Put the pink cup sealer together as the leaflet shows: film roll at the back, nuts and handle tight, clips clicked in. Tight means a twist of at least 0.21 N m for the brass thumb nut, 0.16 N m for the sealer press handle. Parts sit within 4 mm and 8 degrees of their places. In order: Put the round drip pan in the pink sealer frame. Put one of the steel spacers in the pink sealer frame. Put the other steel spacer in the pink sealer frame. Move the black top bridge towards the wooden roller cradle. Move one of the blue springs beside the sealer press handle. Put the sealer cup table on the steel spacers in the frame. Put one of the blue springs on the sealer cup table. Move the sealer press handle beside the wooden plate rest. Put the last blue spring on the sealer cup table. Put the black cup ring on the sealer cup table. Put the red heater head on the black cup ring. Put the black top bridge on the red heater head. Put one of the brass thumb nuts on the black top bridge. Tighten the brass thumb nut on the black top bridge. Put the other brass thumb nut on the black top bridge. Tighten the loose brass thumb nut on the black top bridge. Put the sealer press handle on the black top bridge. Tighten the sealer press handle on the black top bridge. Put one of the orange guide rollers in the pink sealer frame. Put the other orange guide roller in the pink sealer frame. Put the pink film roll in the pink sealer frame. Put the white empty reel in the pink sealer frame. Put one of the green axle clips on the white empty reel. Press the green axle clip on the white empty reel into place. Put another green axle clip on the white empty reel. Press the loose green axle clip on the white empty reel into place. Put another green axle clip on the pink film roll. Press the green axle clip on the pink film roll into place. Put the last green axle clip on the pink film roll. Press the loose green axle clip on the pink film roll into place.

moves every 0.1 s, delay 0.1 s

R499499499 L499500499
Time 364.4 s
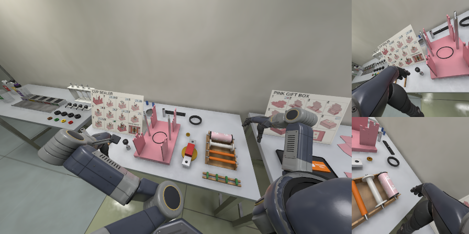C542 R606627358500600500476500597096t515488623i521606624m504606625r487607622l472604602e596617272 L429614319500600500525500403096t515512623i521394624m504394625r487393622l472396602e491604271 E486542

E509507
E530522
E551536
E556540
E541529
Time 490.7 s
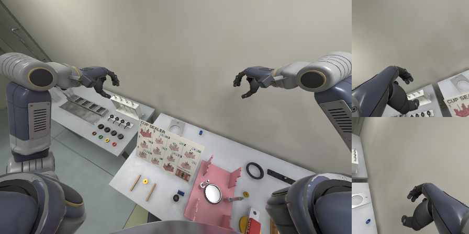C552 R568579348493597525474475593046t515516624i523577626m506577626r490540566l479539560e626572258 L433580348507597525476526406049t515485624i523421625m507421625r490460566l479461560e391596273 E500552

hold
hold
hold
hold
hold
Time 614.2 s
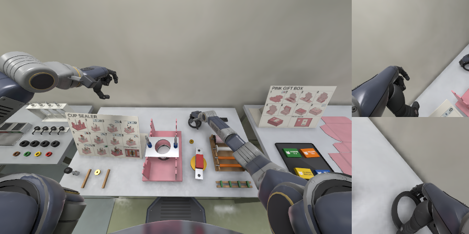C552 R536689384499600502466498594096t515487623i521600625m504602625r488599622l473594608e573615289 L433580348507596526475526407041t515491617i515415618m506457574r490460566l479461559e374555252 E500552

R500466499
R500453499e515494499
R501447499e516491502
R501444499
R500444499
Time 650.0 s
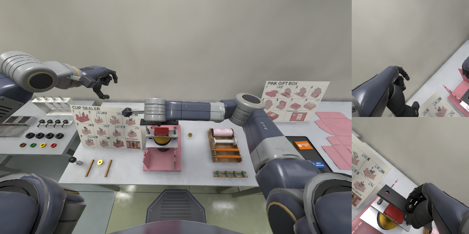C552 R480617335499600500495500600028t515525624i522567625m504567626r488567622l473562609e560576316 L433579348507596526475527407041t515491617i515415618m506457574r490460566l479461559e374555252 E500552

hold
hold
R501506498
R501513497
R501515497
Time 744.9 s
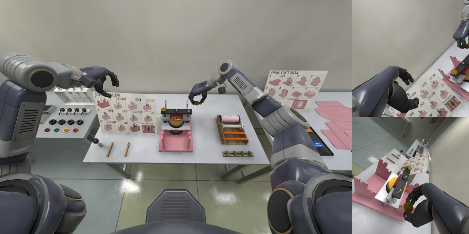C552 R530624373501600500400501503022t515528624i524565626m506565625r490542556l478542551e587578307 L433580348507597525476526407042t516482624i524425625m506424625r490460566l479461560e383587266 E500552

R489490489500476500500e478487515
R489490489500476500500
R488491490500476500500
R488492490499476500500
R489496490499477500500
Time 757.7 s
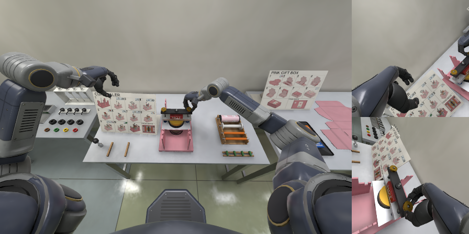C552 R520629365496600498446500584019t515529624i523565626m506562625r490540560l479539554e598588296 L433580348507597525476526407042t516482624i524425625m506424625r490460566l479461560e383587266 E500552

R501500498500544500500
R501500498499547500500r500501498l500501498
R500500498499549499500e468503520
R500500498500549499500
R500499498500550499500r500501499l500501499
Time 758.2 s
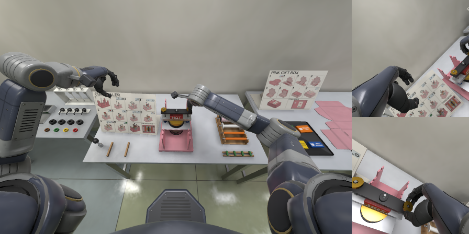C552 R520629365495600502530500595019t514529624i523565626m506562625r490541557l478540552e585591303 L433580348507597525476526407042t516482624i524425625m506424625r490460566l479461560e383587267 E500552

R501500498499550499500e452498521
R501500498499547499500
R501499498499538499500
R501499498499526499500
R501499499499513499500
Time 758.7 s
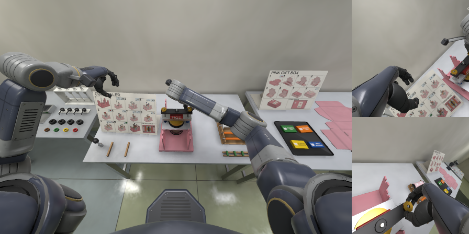C552 R520629365497600505587500550019t514529624i523564626m506562625r490542556l478541551e565591310 L433580348507597525476526406042t516482624i524425625m506424625r490460566l479461560e383587266 E500552

hold
R502499499500501500500
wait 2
Rt504523492i499487496m500490496
R501499499500499500500t501505499i500497499m500498499
R501499499500497500500t500499500i500501500m500501500
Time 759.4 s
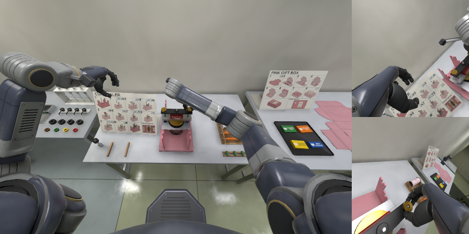C552 R520629365498600504588500547020t514528624i524565626m506562625r490542556l478541551e563591310 L433580348507597525476526407042t516482624i524425625m506424625r490460566l479461560e383587266 E500552

R501500499500493500500t500498500i499503500m500502500
R502500499500484500500t500497500i499503500m500503500e516498498
R502500499500474500500t500496500i499505500m500506500r500500501l500500501
R502499500500463501500t500495500i500505500m500507500r500500503
R501499499500455501500t501497500i501503500r500499503l501498505e542500485
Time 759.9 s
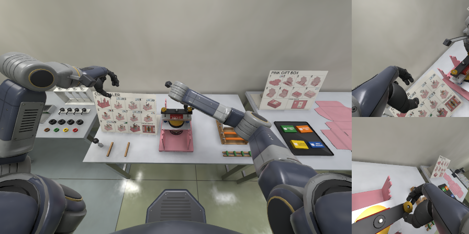C552 R520629365497600503564500577032t514523625i523571626m506569625r490542557l478541552e574591307 L433580348507597525476526407042t516482624i524425625m506424625r490460566l479461560e383587266 E500552

R501499499500452500500t501499500r500498507l500499503
R501500500500451500500e541497480
R500500500500450501500t500501500l501499503
R500499500500451501500r500500502
R500499500500454501500i500499500r500500502l501499503e521492489
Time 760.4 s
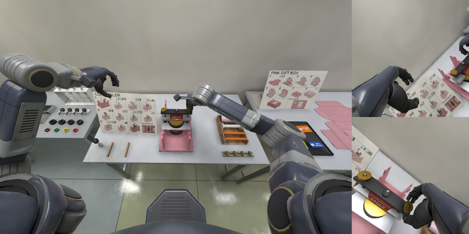C552 R520629365496600498477501597034t515522625i524572626m506571625r490540565l479539557e594590298 L433580348507597525476526407042t516482624i524425625m506424625r490460566l479461560e383587266 E500552

R501499500500456501500l500500502
R500499500500457501500e506489501
R500498501500459501500
R499499500500458501500
R499499500500456501500
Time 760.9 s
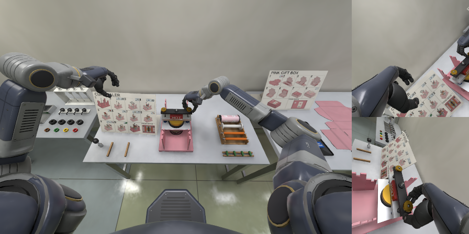C552 R520629365498600496414501551034t515522625i524571626m506571625r490540566l479539559e595586299 L433580348507597525476526407042t516482624i524425625m506424625r490460566l479461560e383587266 E500552

R499499499500454501500
R499499499500452500500e463485528
R498499499500454500500
R498498499500463501500
R499499498500474501500
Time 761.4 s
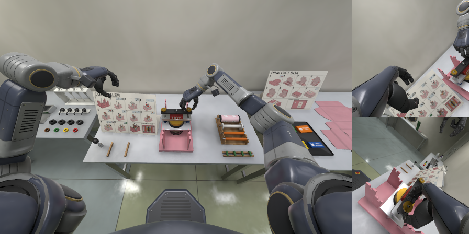C552 R519629365501600495404499471034t515522625i524571626m506571625r490540566l479539559e577580311 L433580348507597525476526407042t516482624i524425625m506424625r490460566l479461560e383587266 E500552

R501499498501487500500
hold
hold
hold
R501500499500501499500t500506500i500494500m500494500
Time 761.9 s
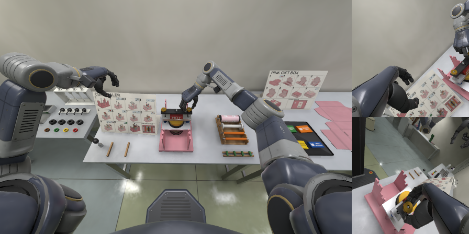C552 R519629365501600496408499460034t515522625i524571626m506571625r490540566l479539559e573578313 L433580348507597525476526407042t516482624i524425625m506424625r490460566l479461560e383587266 E500552

R502500499500502499500t500511500m500489500
R502499499500503500500t500505500i500493500
R501499498500506501500t500499500
R501500498500515500500t502513496i499492498m500495497r500500499e517505493
R502500499500526500500t503527491i498488496m500491495r500500497l500500498
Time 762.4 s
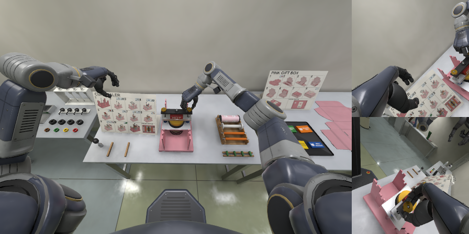C552 R519629365501600495404500472022t514526625i524564626m506563626r490540566l479539559e578580311 L433580348507597525476526407042t516482624i524425625m506424625r490460566l479461560e383587266 E500552

R503500499500537500500t505537485i497484494m499486493l501500497
R503499499500545500500t505534486r500500497e538512475
R503499499500547500500t506534486i497482493m499484493r500500497l501501497
R502500499501546501500i497481493
R502499499501544500500i497480493r500500497l500500498e517506484
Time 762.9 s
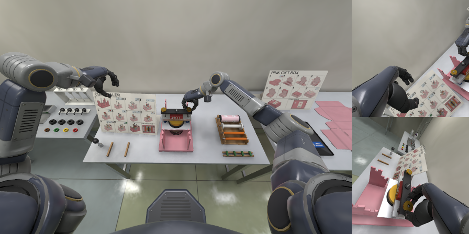C552 R520629366498600496413500549019t514530624i524565626m505563625r491540561l479540555e596585299 L433580348507597525476526407042t516482624i524425625m506424625r490460566l479461560e383587266 E500552

R502499498500542500500i497481493m500485493r499500497l500500498
R501500499500542500500
R501499498500542500500
R501499498500543500500r500501498l500501498
R501500498500546500500e479504514
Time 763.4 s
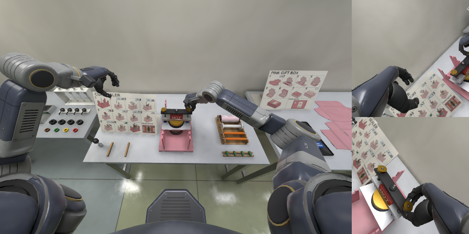C552 R520629365495600498474500597019t514530624i525565626m506563625r490540558l479540553e596588298 L433580348507597525476526407042t516482624i524425625m506424625r490460566l479461560e383587266 E500552

R501499498500549500500
R501499499500550500500
R501499499500550500500r500502499l500501499e457501522
R501499499500550499500
R501499499500547499500
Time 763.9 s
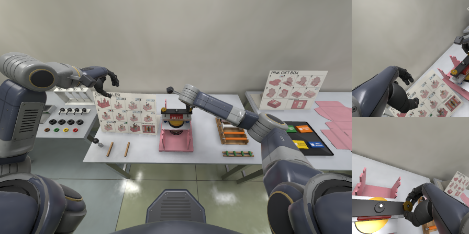C552 R520629365496600503562500579019t514529624i524564626m506562625r490542556l478542551e576589308 L433580348507597525476526407042t516482624i524425625m506424625r490460566l479461560e383587267 E500552

R501499499500538499500e463497511
R502499499500527500500
R502499499500514500500
hold
hold
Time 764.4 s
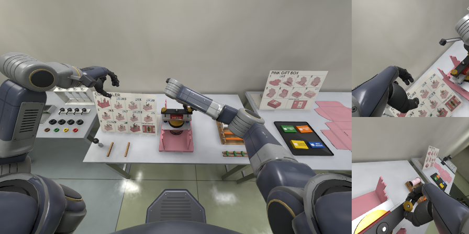C552 R520629364498600504589500546019t514529624i524564626m506562625r490542556l478542551e564589311 L433580348507597525476526407042t516482624i524425625m506424625r490460566l479461560e383587266 E500552

hold
Rt504525492i497487496m500490496
R503499500500499500500t501507498i499496499m500497499
R503499500500497500500t500499500i500501500m500501500
R502499499500493500500t500498500i501502500m500502500
R502500499500484500500t500498500i500504500m500504500
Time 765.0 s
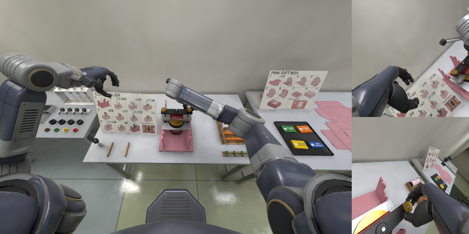C552 R520629365498600504586499551024t515526625i524566626m506564625r490542556l478542551e566589311 L433580348507597525476526407042t516482624i524425625m506424625r490460566l479461560e383587266 E500552

R502500500500473501500t500497500i500505500m500505500
R502500500500462501500t500495499i500505500m500506500r500498503l500499501e537499490
R502500500500455500500i500503500r500498506l500498505
R501499499500452500500t500499500l500498504e544497482
R500499499500451501500i499500500l501499506
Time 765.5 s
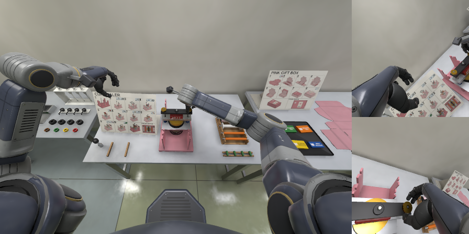C552 R520629365496600502532500595035t515521624i524571626m506570625r490540561l478540554e585589304 L433580348507597525476526407042t516482624i524425625m506424625r490460566l479461560e383587266 E500552

R500499500500450501500r500500502e536495480
R500500500500451501500r500500502l501500504
R500499500500454501500t500501500r500500502l500500502e522488489
R500499500500457501500r500500502
R500498501500459501500r500500502
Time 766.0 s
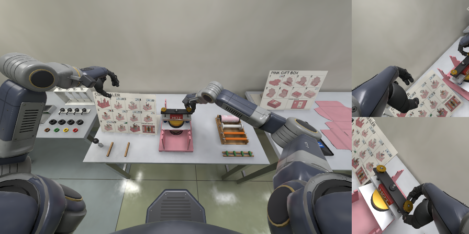C552 R520630365497600497447501585034t515522625i524571626m506571625r490540564l479539559e598585297 L433580348507597525476526407042t516482624i524425625m506424625r490460566l479461560e383587266 E500552

R500498501500459501500
R499499500500458501500
R499499499500456501500e480498516
R499499499500454501500
R499499500501452501500
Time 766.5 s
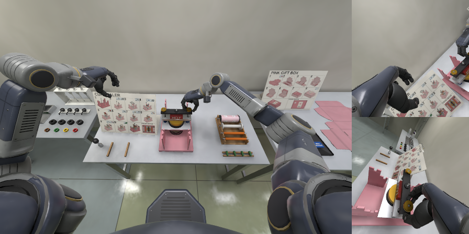C552 R520629366499600495402500520034t515522625i524571626m506571625r490540566l478539559e591583303 L433580348507597525476526407042t516482624i524425625m506424625r490460566l479461560e383587266 E500552

R498499499500453500500
R499499498500462500500
R499499498500473500500
R501499498501486500500
hold
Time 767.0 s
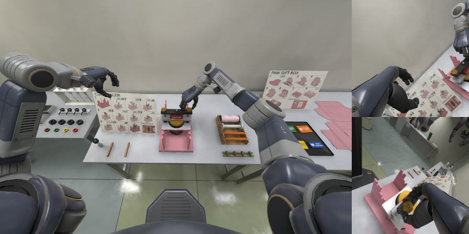C552 R519629365501600495408499460034t515522625i524571626m506571625r490540566l478539559e574578312 L433580348507597525476526407042t516482624i524425625m506424625r490460566l479461560e383587266 E500552

hold
hold
R501500499500501500500t500506500i500494500m500495500e499497502
R500500499500502500500t500511500m500490500e501497501
R501499499500504500500t500506500i500494500m500493500
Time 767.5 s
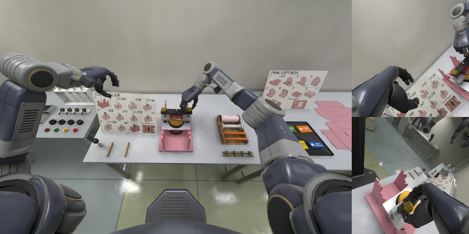C552 R520629365502600495408500461025t515527625i524567626m506566625r490540566l478539559e574577313 L433580348507597525476526407042t516482624i524425625m506424625r490460566l479461560e383587266 E500552

R501499499500506500500t500500499i500493500m500495500
R501500498500515500500t502513496i499493498m500495497r500500499
R502500499500526500500t503527491i498488496m500489495r500500497l500500497
R503500499500537500500t504530490m500490495l501500497e536512480
R503499499500545500500t504525492r500500497
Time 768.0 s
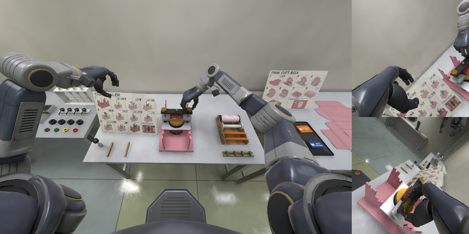C552 R520629366500600495400500499021t514529624i524565626m506564625r490540563l479539557e586581306 L433580348507597525476526407042t516482624i524425625m506424625r490460566l479461560e383587266 E500552

R502499498500546500500t504526491i498486495m499489495r500500497l501501498
R501499498501544500500t504529489i498483494m499486494l501501498
R501499498501542500500t504532486i497482493m499484493r500500497l500500498
R501499498500540501500t505533486r500500497l500500498
R501499499500540501500l500500498
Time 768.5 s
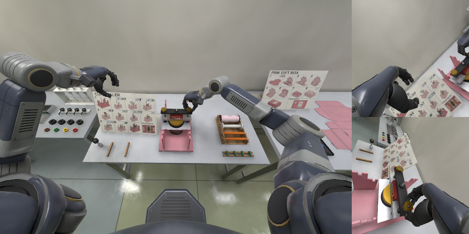C552 R520629365497600497431500572020t514530624i524565625m506563625r491540559l479540554e599583297 L433580348507597525476526407042t516482624i524425625m506424625r490460566l479461560e383587266 E500552

R501499499500541500500m500485493r499501498l500501498
R501499499500541500500
R501499499500544500500
R501499499500548500500i498481494r500501499l500501499
R501499499500550500500e464503521
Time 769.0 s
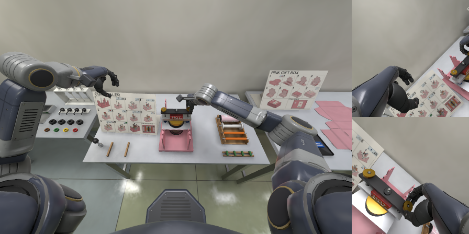C552 R520629365495600500505500600020t515529624i524565625m506563625r490541557l478541552e592586301 L433580348507597525476526407042t516482624i524425625m506424625r490460566l479461560e383587267 E500552

R501499499500550499500
R500499499500550499500t503533486m499486494r500502499
R501499499500549499500e452501518
R501499499500541499500
R501499499500531499500
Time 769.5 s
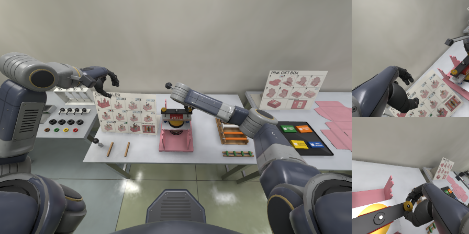C552 R520629365497600504580500560019t513529624i524564626m506563625r490543556l478542551e570587311 L433580348507597525476526407042t516482624i524425625m506424625r490460566l479461560e383587266 E500552

R502499499499518500500t507533486i497483494
R503499499499507500500
hold
hold
R501499499500500500500
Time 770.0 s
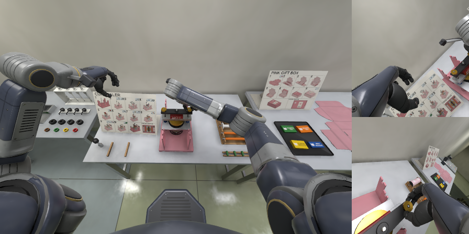C552 R520629365498600505588500547019t514529624i524564626m506563625r490543556l478542551e565588311 L433580348507597525476526407042t516482624i524425625m506424625r490460566l479461560e383587267 E500552

hold
hold
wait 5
Rt505527490i497485495m500489495
R502499500500499500500t502511497i499494498m500496498
R503499500500497500500t500499500i500501500m500501500
